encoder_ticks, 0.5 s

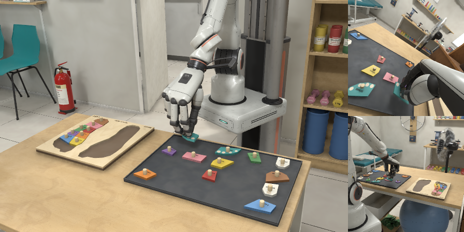R joints -34 -5 129 -38 27 38, 495 261 78, 1 0 -100, 97 24 1, 1, tips 21 55 177, 33 78 178, 9 77 178, -14 58 88, -30 56 80. Torso joints 348. Camera 1140 1083 588, -53 -74 -40, -80 60 -4
1665,1993,3512,1618,2356,2480,1,21,55,177,33,78,178,9,77,178,-14,58,88,-30,56,80,348

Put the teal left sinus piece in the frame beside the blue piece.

1851,2075,3418,1889,2312,2112,0,21,58,176,33,76,177,9,76,177,-14,58,88,-29,56,80,348
